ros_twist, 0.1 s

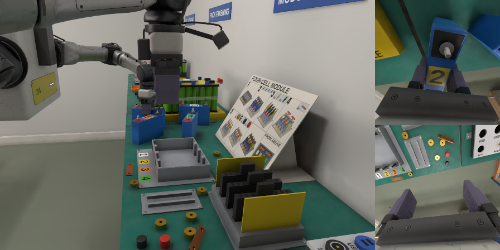R 441 -401 1063, 0 0 -100, 0 -100 0, 94. L 410 294 834, 0 0 -100, -36 -93 0, 39. Base. Camera 407 -902 1164, 15 94 -32, 99 -15 2

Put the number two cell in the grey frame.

right_twist: {linear: {x: 0.000, y: 0.000, z: 0.000}, angular: {x: 0.00, y: 0.00, z: 0.00}}
right_gripper: {position: 0.094}
left_twist: {linear: {x: 0.000, y: 0.000, z: 0.110}, angular: {x: 0.00, y: 0.00, z: 0.00}}
left_gripper: {position: 0.029}
cmd_vel: {linear: {x: 0.000, y: 0.000}, angular: {z: 0.00}}
